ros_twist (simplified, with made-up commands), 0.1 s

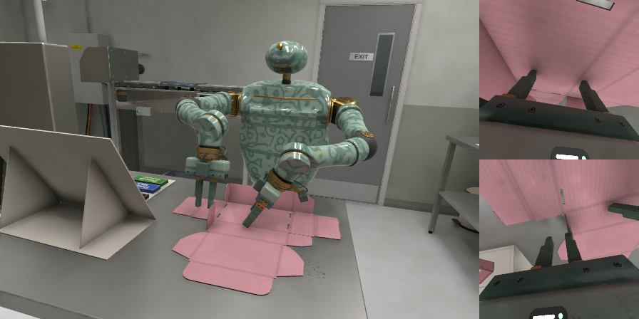R 657 -129 63, 22 0 -97, 0 100 0, 24. L 593 -9 18, 0 -51 -86, 100 0 0, 84. Base. Camera 1331 143 400, -93 -24 -28, -27 96 4

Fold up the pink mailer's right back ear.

right_twist: {linear: {x: -0.001, y: 0.110, z: -0.072}, angular: {x: 0.00, y: 0.00, z: 0.00}}
right_gripper: {position: 0.024}
left_twist: {linear: {x: 0.000, y: 0.000, z: 0.000}, angular: {x: 0.00, y: 0.00, z: 0.00}}
left_gripper: {position: 0.084}
cmd_vel: {linear: {x: 0.000, y: 0.000}, angular: {z: 0.00}}
